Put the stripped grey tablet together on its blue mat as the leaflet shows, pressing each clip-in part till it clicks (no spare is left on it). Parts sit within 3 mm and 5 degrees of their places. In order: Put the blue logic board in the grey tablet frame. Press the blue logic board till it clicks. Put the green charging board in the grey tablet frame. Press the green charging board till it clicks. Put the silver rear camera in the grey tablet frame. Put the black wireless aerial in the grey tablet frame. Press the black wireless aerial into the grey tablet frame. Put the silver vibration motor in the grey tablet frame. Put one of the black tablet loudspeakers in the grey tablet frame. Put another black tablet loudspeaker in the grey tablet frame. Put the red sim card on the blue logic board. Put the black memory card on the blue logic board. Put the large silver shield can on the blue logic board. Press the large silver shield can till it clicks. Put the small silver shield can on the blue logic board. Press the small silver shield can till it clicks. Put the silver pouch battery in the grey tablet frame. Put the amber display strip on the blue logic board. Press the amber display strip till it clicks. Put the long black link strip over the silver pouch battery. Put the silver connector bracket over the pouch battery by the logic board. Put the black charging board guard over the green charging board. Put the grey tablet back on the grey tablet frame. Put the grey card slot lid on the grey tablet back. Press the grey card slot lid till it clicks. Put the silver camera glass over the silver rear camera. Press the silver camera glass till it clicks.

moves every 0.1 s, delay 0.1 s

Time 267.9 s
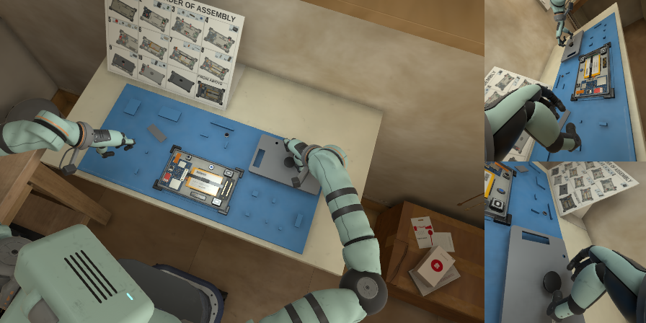C569 R545735338500600500459500591026t513513591i513566592m505536562e566682246 L427715334500600500408500460014t514479590i514442592m506464562e334685312

R498503497
R497508496501501500500
R498511497
R499511499
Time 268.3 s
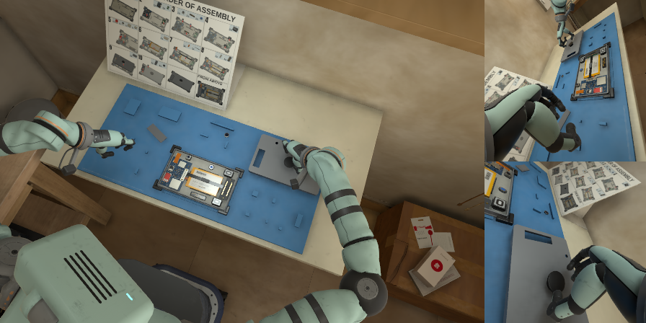C569 R545737338500600500459500591026t513513591i513566592m505536562e566682246 L427715334500600500408500460014t514479590i514442592m506464562e334685312

R499510499
R500506499e499502503
R500502499e499499502
hold
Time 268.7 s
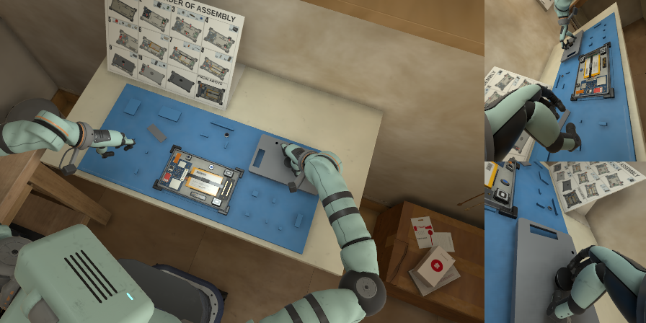C569 R544742338500600501459499591026t513513591i513566591m505536562e566684246 L427715334500600500408500460014t514479590i514442592m506464562e334685312

hold
hold
Rt501505500i501495500
hold
hold
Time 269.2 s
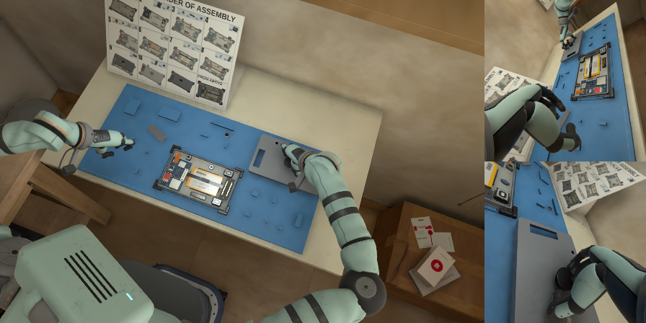C569 R544742338500600501459499591023t513515590i514564591m505536562e566684246 L427715334500600500408500460014t514479590i514442592m506464562e334685312

Ri500496500
Rt499497500i500496500
Ri500496501
Ri500496501
Ri500496501
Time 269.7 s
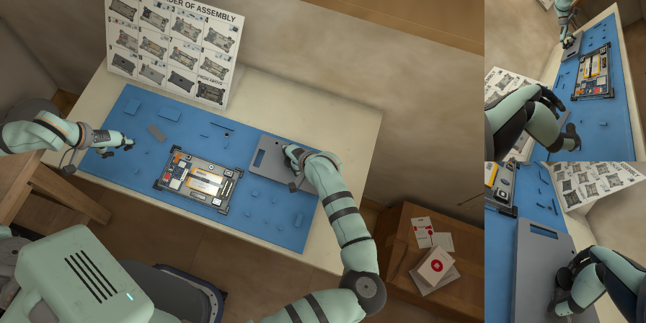C569 R544742338500600501459499591021t513514590i514558591m505536562e566684246 L427715334500600500408500460014t514479590i514442592m506464562e334685312

R500500498i500495500
Ri501495500
Rt500501500i500499500
Rt501505500i501497499m500500499
Rt501509499i501494497m501500497
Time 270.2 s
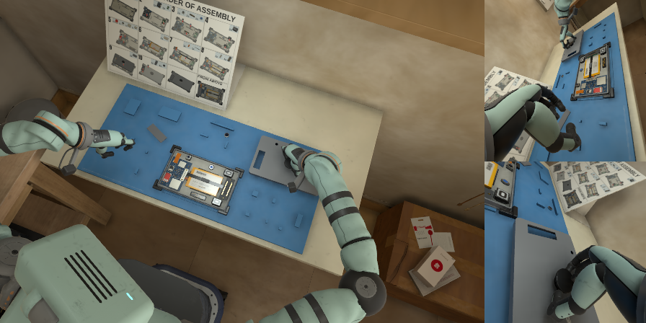C569 R544742338500600501459499591020t513513590i515555591m505536562e566684246 L427715334500600500408500460014t514479590i514442592m506464562e334685312

Rt501509498i501492496
Rt501509498i502490496m500500497
Rt501508498m500500497
hold
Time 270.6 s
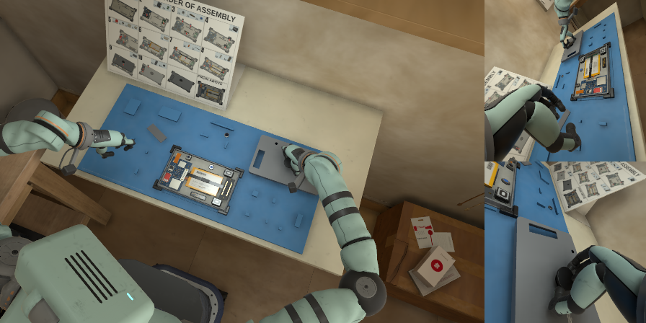C569 R545742337500600500459500591014t514519590i515554590m506536559e566684246 L427715334500600500408500460014t514479590i514442592m506464562e334685312

Ri501490497m500500497
hold
hold
R500498499m500500498
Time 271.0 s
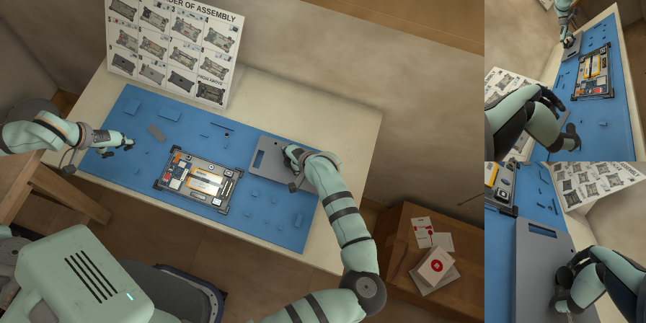C569 R544742337500600501459499591013t514520591i515555591m505536555e566684246 L427715334500600500408500460014t514479590i514442592m506464562e334685312

R500495499
R500491500
R499488499m500501499
R499490498
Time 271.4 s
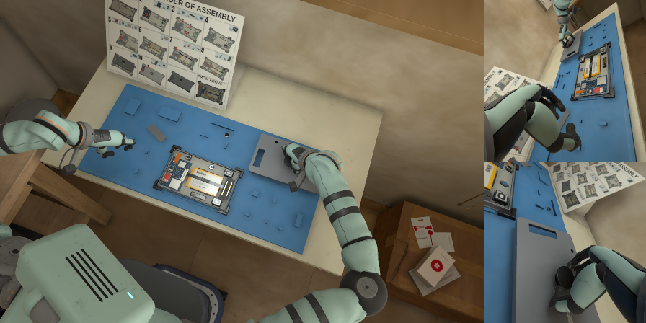C569 R545739338500600501459499591013t514520591i515555592m505537554e567683246 L427715334500600500408500460014t514479590i514442592m506464562e334685312

R499494499
hold
hold
hold
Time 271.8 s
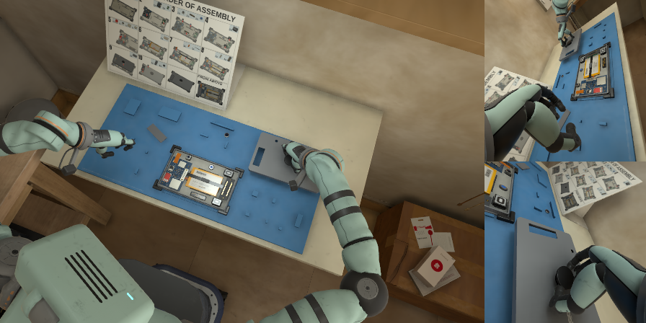C569 R544738338500600501459499591013t514520591i515555592m505537553e566682246 L427715334500600500408500460014t514479590i514442592m506464562e334685312

R494493497
R486489496
R473492494
R460496491
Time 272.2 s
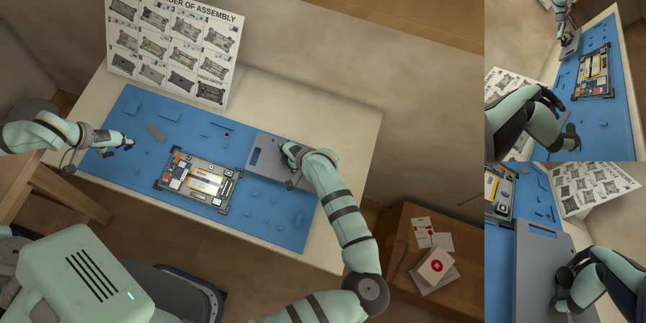C569 R538736337500600501459499591013t514520591i515555592m505537553e566680246 L427715334500600500408500460014t514479590i514442592m506464562e334685312

R453498490
R451498490500501500500
R450498489
R450498489
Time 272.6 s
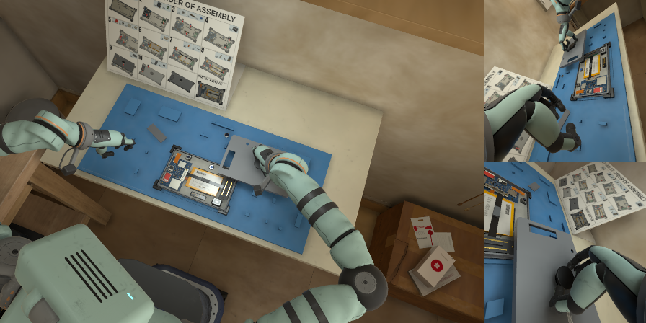C569 R517735333500600501460499592013t514520591i515555592m505537553e564677250 L427715334500600500408500460014t514479590i514442592m506464562e334685312

R449499489e486493521
R449498489e484494523
R450498489499501500500
R451499489
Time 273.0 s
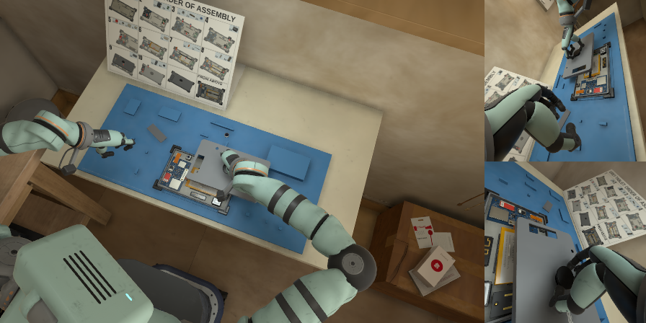C569 R494736329501600500461500592013t514520591i515555592m505537553e557674260 L427716334500600500408500460014t514479590i514442592m506464562e334685312

R456499491500500501500
R463500492
R478504494
R490508496
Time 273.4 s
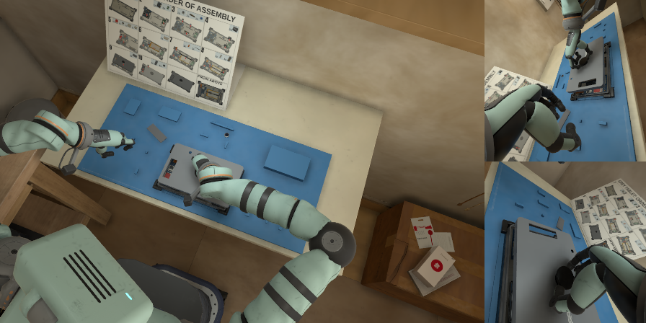C569 R479737326500600500461500592013t514520591i515555592m505537553e550675268 L427716334500600500408500460014t514479590i514442592m506464562e334685312

R497506497
hold
hold
hold
R501500499
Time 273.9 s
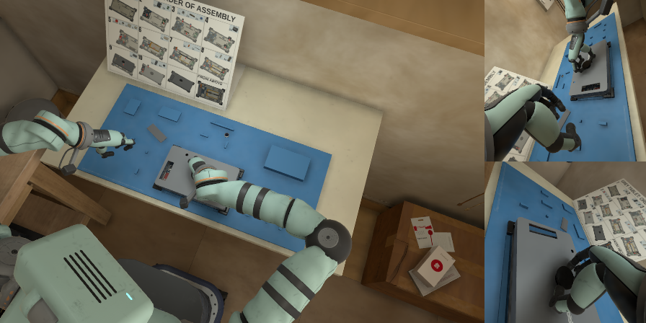C569 R478739326500600500461500592013t514520591i515555592m505537553e550676269 L427715334500600500408500460014t514479590i514442592m506464562e334685312

R502502499
R502504499
R502504499
R501504499
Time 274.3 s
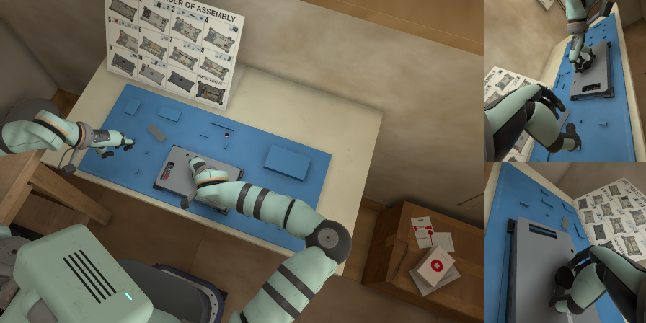C569 R478740326500600500461500592013t514520591i515555592m505537553e550677269 L427715334500600500408500460014t514479590i514442592m506464562e334685312

R500504499
R500504499
R500504499
R501504499
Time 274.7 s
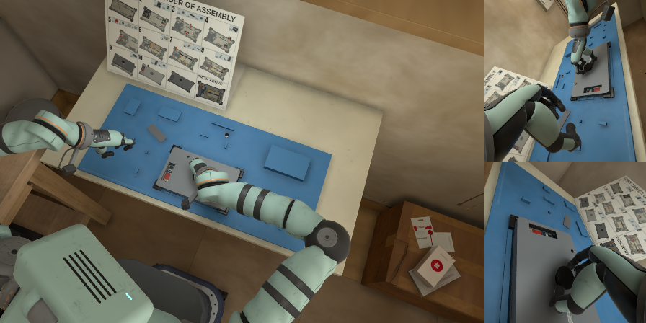C569 R478743326500600500461500592013t514520591i515555592m505537553e550679269 L427715334500600500408500460014t514479590i514442592m506464562e334685312

R501505498
R501508499
R501510499
R501510499
